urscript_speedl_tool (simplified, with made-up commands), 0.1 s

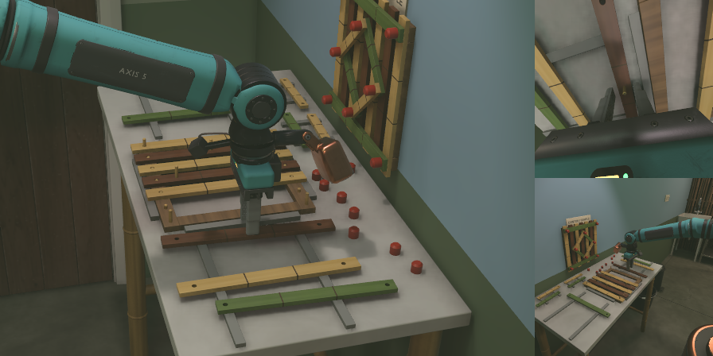R 3 813 1208, 0 100 0, -23 0 97, 33. Camera 853, 2 52 85, 100 -4 0

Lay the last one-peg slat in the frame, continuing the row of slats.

speedl(in_tool([0.001, 0.005, 0.045, 0.00, 0.00, 0.00]), a=5)
rq_move(179)
